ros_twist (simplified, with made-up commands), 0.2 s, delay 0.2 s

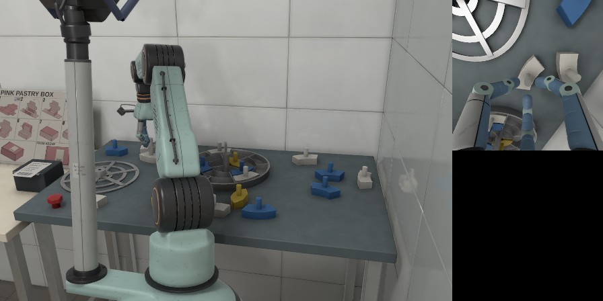R 492 309 77, 0 0 -100, 97 -24 0, 31, tips 0 -23 146, 20 12 147, -21 12 146. Base. Camera -802 -294 600, 90 23 -37, 23 -97 -2

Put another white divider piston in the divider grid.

twist: {linear: {x: 0.000, y: 0.001, z: -0.062}, angular: {x: 0.00, y: 0.00, z: 0.00}}
gripper: {position: 0.017}
thumb: {thumb_x: 0.000, thumb_y: 0.014, thumb_z: 0.000}
index: {index_x: -0.017, index_y: -0.009, index_z: 0.001}
middle: {middle_x: 0.012, middle_y: -0.006, middle_z: 0.000}
cmd_vel: {linear: {x: 0.000, y: 0.000}, angular: {z: 0.00}}
